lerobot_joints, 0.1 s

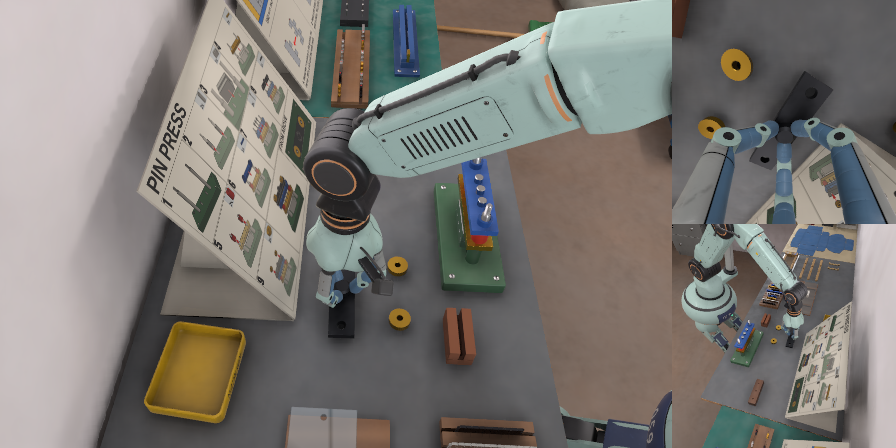R joints -2 26 92 0 51 -21, 510 19 35, 0 1 -100, 92 38 0, 17, tips 0 -16 146, 15 9 146, -14 9 145. Torso joints 155. Base. Camera 356 408 689, 25 -58 -78, -92 -39 0
{"j1.pos": -1.9, "j2.pos": 25.9, "j3.pos": 92.2, "j4.pos": -0.1, "j5.pos": 50.6, "j6.pos": -20.5, "grip.pos": 12, "thumb_x.pos": 0.0, "thumb_y.pos": -15.5, "thumb_z.pos": 146.1, "index_x.pos": 15.0, "index_y.pos": 9.1, "index_z.pos": 145.7, "middle_x.pos": -14.4, "middle_y.pos": 8.6, "middle_z.pos": 145.4, "t1.pos": 154.9, "forward.pos": 0.0, "left.pos": 0.0, "turn_left.pos": 0.0}

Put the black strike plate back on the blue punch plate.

{"j1.pos": -0.2, "j2.pos": 21.8, "j3.pos": 94.0, "j4.pos": 0.4, "j5.pos": 52.9, "j6.pos": -22.5, "grip.pos": 10, "thumb_x.pos": 0.0, "thumb_y.pos": 9.8, "thumb_z.pos": 130.6, "index_x.pos": -15.2, "index_y.pos": -8.7, "index_z.pos": 123.3, "middle_x.pos": 14.8, "middle_y.pos": -9.0, "middle_z.pos": 123.1, "t1.pos": 155.1, "forward.pos": 0.0, "left.pos": 0.0, "turn_left.pos": 0.0}
